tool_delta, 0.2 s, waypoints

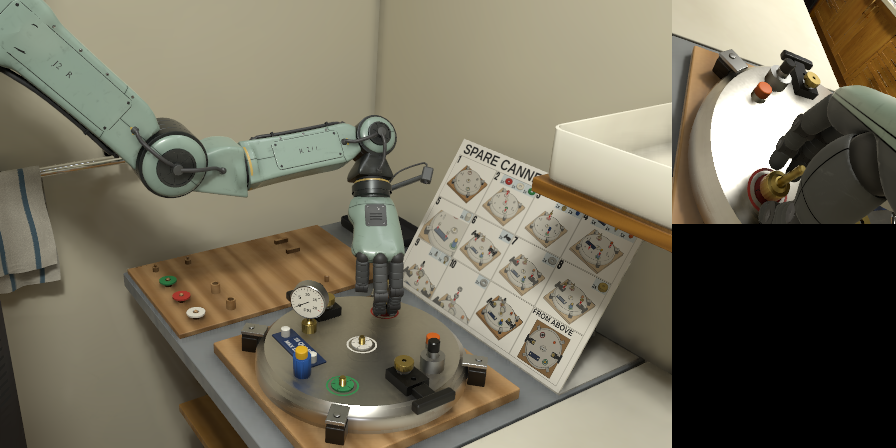R 94 614 1075, 1 100 0, 3 0 -100, 31, tips 19 31 148, 31 82 150, 8 81 150, -14 49 80. Base. Camera 696, 1 41 91, 100 -3 0

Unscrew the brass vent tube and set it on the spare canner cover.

R500500499500499532501t500499501i500501499m500500500r500500500 B500500500
